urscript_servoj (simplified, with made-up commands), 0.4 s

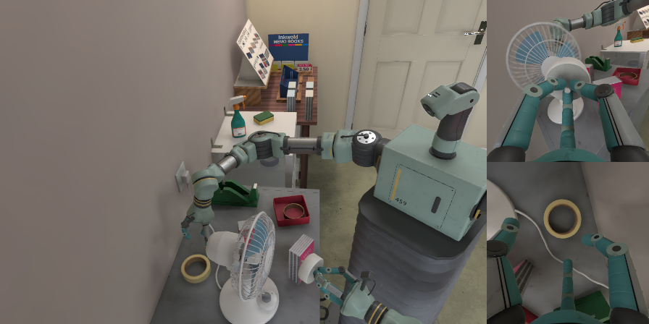R joints 75 63 -72 76 -131 93 -95, 573 -520 151, 27 -5 -96, -19 -98 -1, 85, tips 0 -85 144, 28 17 148, -28 16 149. L joints 44 30 -50 110 -81 40 -134, 456 -75 272, 5 -100 0, -96 -5 26, 6, tips 0 10 146, 10 -5 146, -10 -6 146. Torso joints 478. Base. Camera 920 236 1107, -48 -62 -62, -75 66 -8
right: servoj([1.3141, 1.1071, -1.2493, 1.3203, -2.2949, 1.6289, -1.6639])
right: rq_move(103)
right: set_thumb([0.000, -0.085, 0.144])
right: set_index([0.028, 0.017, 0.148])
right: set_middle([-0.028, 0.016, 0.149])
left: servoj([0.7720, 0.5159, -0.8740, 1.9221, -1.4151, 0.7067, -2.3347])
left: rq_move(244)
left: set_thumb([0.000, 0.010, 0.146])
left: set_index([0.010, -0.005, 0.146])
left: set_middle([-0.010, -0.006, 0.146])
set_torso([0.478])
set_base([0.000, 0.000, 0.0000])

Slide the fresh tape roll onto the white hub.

right: servoj([1.2871, 0.9356, -1.2808, 1.0464, -2.2718, 1.5885, -1.7573])
right: rq_move(31)
right: set_thumb([0.000, -0.071, 0.146])
right: set_index([0.060, 0.035, 0.147])
right: set_middle([-0.061, 0.035, 0.147])
left: servoj([0.7718, 0.5163, -0.8749, 1.9256, -1.4174, 0.7041, -2.3307])
left: rq_move(255)
left: set_thumb([0.000, 0.002, 0.142])
left: set_index([0.001, 0.000, 0.141])
left: set_middle([0.001, -0.001, 0.140])
set_base([0.000, 0.000, 0.0003])
